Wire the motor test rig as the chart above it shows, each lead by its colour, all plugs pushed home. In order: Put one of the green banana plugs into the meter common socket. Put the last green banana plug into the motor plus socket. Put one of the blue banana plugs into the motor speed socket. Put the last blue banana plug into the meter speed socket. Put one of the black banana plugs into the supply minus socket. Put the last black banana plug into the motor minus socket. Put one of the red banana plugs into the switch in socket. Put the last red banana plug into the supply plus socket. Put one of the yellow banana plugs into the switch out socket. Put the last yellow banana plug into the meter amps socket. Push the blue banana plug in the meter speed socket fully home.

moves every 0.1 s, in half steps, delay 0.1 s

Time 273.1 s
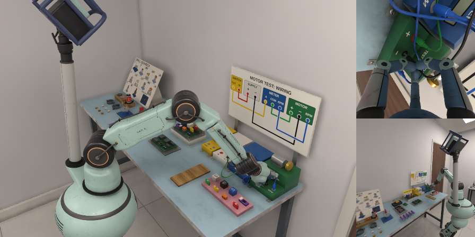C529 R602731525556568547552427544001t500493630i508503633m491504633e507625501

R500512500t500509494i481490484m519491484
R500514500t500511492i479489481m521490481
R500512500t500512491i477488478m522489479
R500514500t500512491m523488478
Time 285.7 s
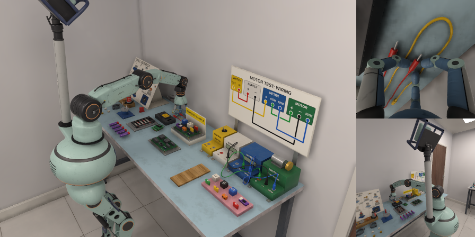C529 R505750719500600500581500559026t500479632i518511633m482511633e448659659

R500510500
R500510500
R500500500t500499501
hold
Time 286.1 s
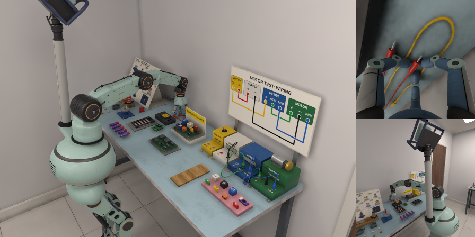C529 R505750719500600500581500559026t500480632i518511633m482511633e448660660

hold
hold
hold
hold
Rt500504501i496497500m504498500
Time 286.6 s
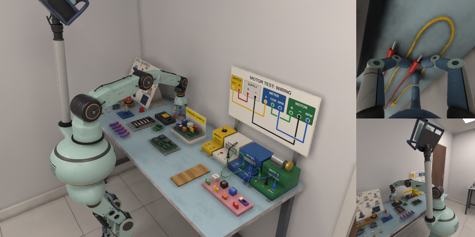C529 R505750719500600500581500559026t500479632i518511633m482511633e448660660

Rt500504500
Rt500504500i496497500m504497500
R502502501t500504500i495497500m504497500
Rt500504500m504497500
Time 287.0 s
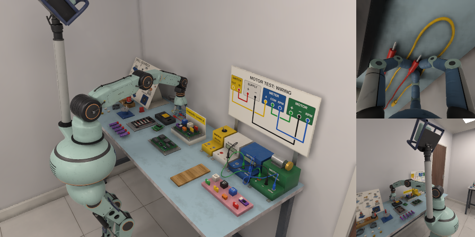C529 R504750719500600500581500559017t500483633i514508633m486508633e448660659

Rt500500499i499499499m501499499
Rt500503498i496498497m505497497
Rt500505497i494496496m507496496
hold
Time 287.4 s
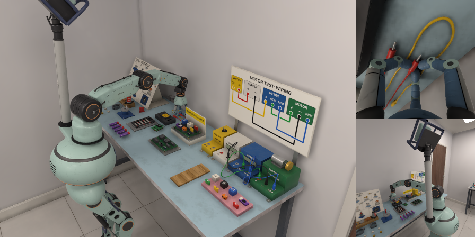C529 R505750719500600500581500559012t500483633i510507632m489507632e448660660

R502502501
R502504501
hold
Rt500506498i497497498
hold
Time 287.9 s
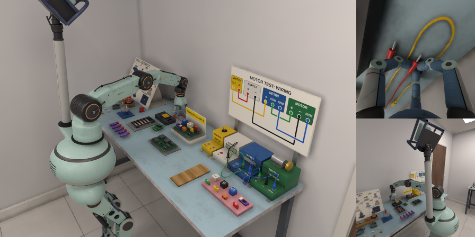C529 R505750719500600500581500559010t500483633i509506631m491506631e448660659

hold
hold
R503494499504500498500t500507497i495496497m504496497
R505482496507500495500t500507496i495496496
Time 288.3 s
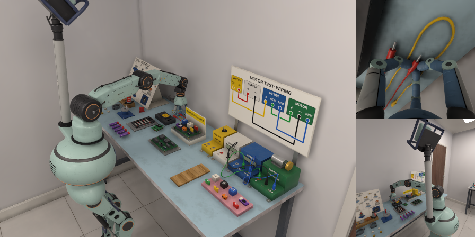C529 R505750719500600500581500559009t500484633i508506631m491507631e448658659

R507462488511500490500t500507496i495495496m505496496
R508442482514500485500t500507496
R513428470517500482500
R519422460517500482500
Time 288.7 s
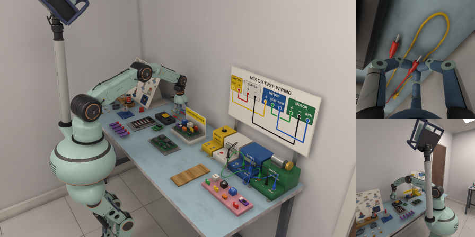C529 R507741717509599509580487559008t500484633i507507631m492507631e446636654

R526420452516500481500
R528420449513500482500
R530418446509500484500
R532416442507500488500
